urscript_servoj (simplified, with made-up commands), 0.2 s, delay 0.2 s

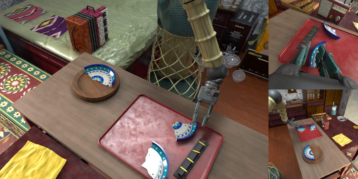R joints 121 -9 32 99 61 54 141, 845 74 88, 77 -21 -61, -30 -95 -4, 28. Torso joints 610. Camera 1400 -120 829, -67 -12 -73, -18 98 1
servoj([2.1157, -0.1529, 0.5599, 1.7262, 1.0591, 0.9492, 2.4628])
rq_move(191)
set_torso([0.610])

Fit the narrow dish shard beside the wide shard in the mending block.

servoj([2.0693, -0.1563, 0.5434, 1.7007, 1.0247, 0.9516, 2.4832])
